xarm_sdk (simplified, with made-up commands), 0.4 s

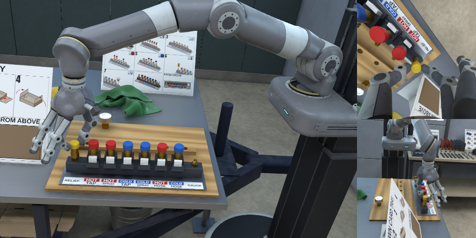R 810 112 118, 4 4 -100, 77 63 5, 22, tips 0 -25 176, 30 105 171, 0 21 178, -30 105 172. Camera 699 988 707, -18 -85 -49, -98 15 10
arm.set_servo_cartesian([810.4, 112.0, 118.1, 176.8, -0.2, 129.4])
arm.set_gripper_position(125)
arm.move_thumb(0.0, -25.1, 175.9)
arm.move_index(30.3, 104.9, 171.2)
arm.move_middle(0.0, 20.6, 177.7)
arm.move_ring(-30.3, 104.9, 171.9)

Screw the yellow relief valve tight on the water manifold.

arm.set_servo_cartesian([810.9, 112.5, 118.0, 176.8, -0.2, 155.2])
arm.set_gripper_position(168)
arm.move_thumb(0.0, -28.0, 176.0)
arm.move_index(30.3, 109.1, 168.8)
arm.move_middle(0.0, 24.4, 177.7)
arm.move_ring(-30.3, 109.5, 169.2)
